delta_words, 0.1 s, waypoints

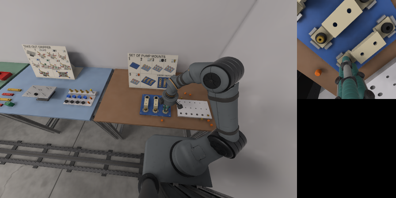R 135 688 365, 0 100 0, 9 0 100, 12. Base. Head 5 56. Camera 1585, 0 83 56, 100 0 0

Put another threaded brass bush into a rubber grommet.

R down 5 cw 1 open 7 B500500500 E497500
